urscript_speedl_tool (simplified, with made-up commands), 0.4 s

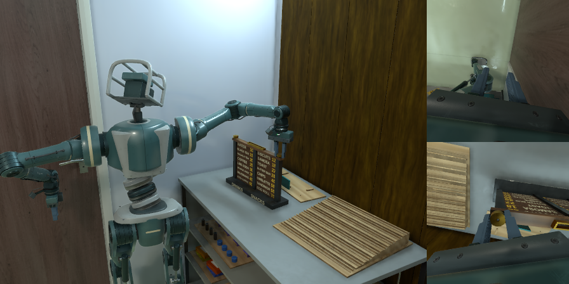R 311 642 1700, 1 100 0, -81 0 59, 27. L -773 911 1616, -1 100 0, -32 -1 95, 36. Base. Camera 918, 0 32 95, 100 1 0

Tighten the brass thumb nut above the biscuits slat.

right: speedl(in_tool([0.000, 0.000, 0.000, 0.00, 0.00, 0.12]), a=5)
right: rq_move(218)
left: speedl(in_tool([0.000, 0.000, 0.000, 0.00, 0.00, 0.00]), a=5)
left: rq_move(171)
set_base([0.000, 0.000, 0.000])
